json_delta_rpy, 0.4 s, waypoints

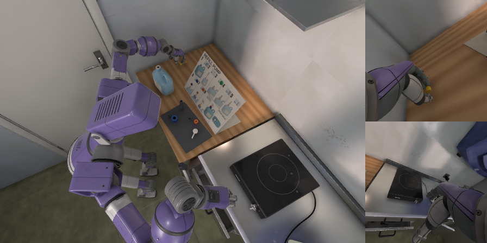R 490 -248 1157, 0 0 -100, 100 0 0, 96, tips 15 -12 123, 21 106 124, 4 106 125, -13 107 122. L 349 707 839, -1 0 -100, -84 -54 1, 21, tips 15 -29 125, 24 -64 125, 7 -65 126, -10 -40 66. Base. Camera 412 -323 1870, -4 46 -88, 100 0 -5

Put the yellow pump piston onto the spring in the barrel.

{"right": {"position": {"x": 0.2, "y": 0.0, "z": -0.1}}, "left": {"position": {"x": 9.3, "y": 3.8, "z": 1.3}, "rotation": {"roll": 0.6, "pitch": 1.3, "yaw": 25.8}, "grip": 0.21, "thumb": {"thumb_x": 0.0, "thumb_y": -0.1, "thumb_z": 0.0}, "index": {"index_x": 0.0, "index_y": 0.0, "index_z": 1.1}, "middle": {"middle_x": 0.0, "middle_y": 0.4, "middle_z": 0.0}, "ring": {"ring_x": 0.0, "ring_y": 0.0, "ring_z": -0.8}}}
